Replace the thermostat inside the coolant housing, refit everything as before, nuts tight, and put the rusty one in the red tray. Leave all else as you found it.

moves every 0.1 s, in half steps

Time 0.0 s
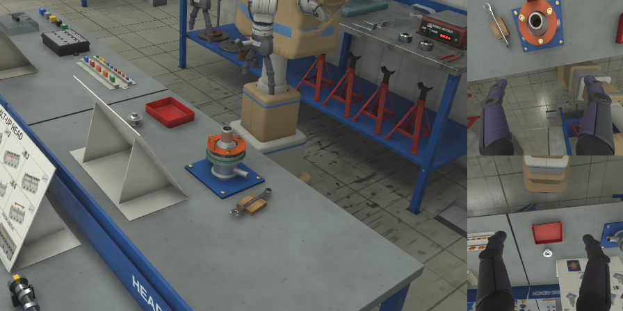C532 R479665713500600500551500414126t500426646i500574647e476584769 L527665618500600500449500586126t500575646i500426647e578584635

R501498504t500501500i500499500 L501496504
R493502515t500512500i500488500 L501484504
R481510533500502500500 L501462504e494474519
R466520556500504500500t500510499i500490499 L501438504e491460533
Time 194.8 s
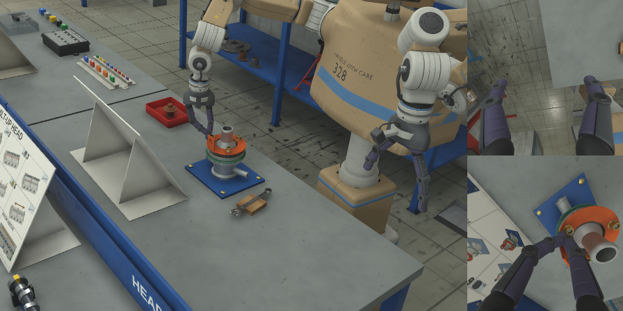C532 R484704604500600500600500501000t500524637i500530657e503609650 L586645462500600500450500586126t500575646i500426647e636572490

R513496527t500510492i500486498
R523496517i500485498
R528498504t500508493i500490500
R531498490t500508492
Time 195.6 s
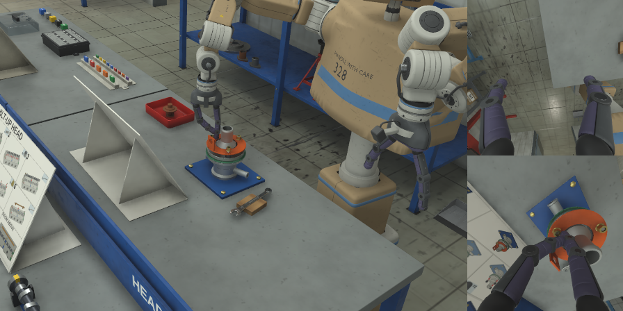C532 R489704603500600500600500502000t500525636i500535657e503609650 L587645463500600500450500586126t500575646i500426647e635572490

R472498496t500507494i500476497
R473498513i500472496
R484498527t500507494i500470495
R497498534t500506495i500474495
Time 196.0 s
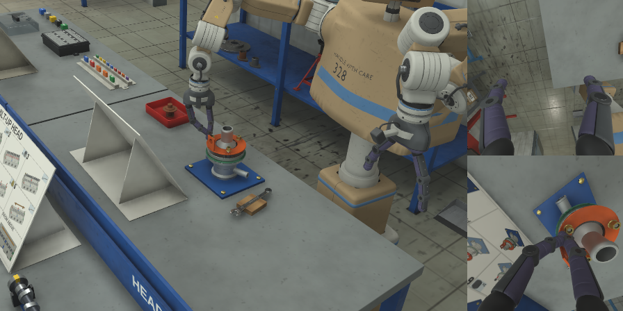C532 R484704603500600500600500501000t500524637i500530656e503610650 L586645462500600500450500586126t500575646i500426647e636572490

R514498531t500508493i500474495
R523498519t500509492i500486499
R528498504t500507493i500489500
R529498490t500508493i500489500
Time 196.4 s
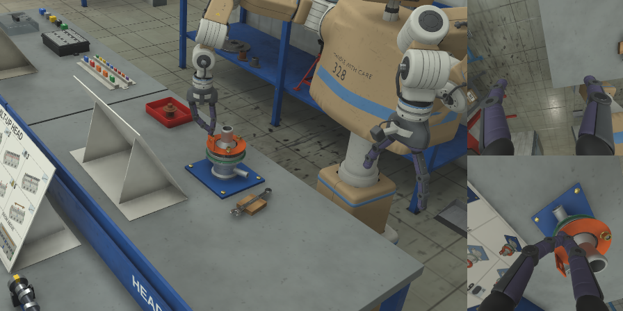C532 R487704608499600500600501501000t500524637i500530657e502609654 L586645463500600500450500586126t500575646i500426647e636572490

R521498476t500509492i500487500
R508498469i500485499
R491496472t500507494i500482498
R482496480t500507494i500477497
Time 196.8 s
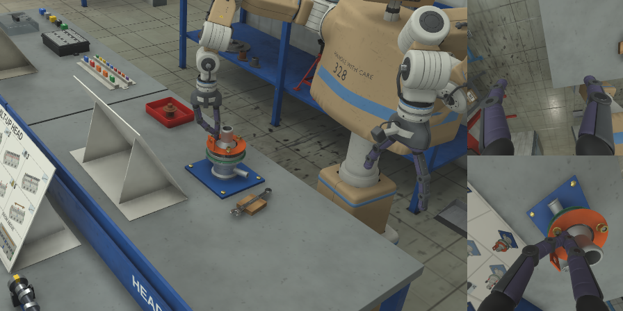C532 R489704603500600501600500502000t500525636i500535657e503610650 L587645463500600500450500586126t500575646i500426647e635572490

R483496492i500474497
Rt500508493i500472496
Rt500508494i500480497
Rt500509493i500484498
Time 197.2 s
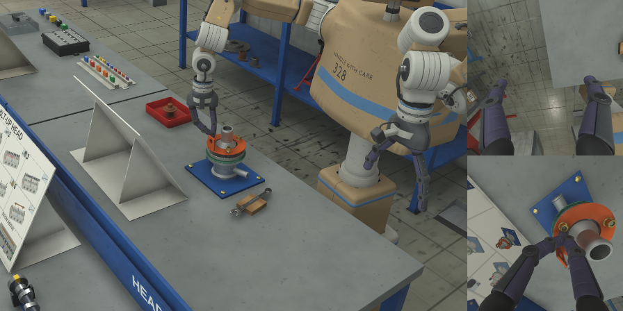C532 R487704601500600500600500501000t500524637i500532657e503610648 L586645463500600500450500586126t500575646i500426647e636572490

Rt500507495i500485498
R499498504500500500500t500507494i500486498
Rt500508494i500486498
R501498504t500506495
R501498506t500505496
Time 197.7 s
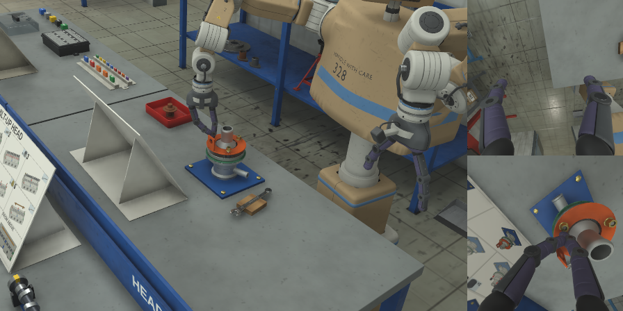C532 R487704601500600500600500501000t500526636i500533656e503610648 L586645463500600500450500586126t500575646i500426647e636572490

R492498511
R482498517
R485500525i500485498
R495500534i500485498
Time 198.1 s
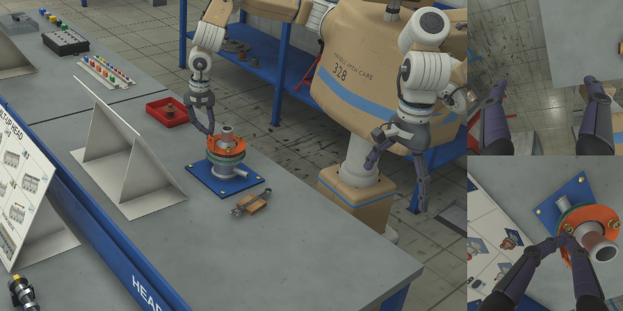C532 R484704602500600499600500500000t500526637i500533656e503610650 L586645462500600500450500586126t500575646i500426647e636572490

R511500537i500484498e499494516
R523498525i500485499e500494510
R531498508t500506494i500488500e500498498
R533498490e500504488
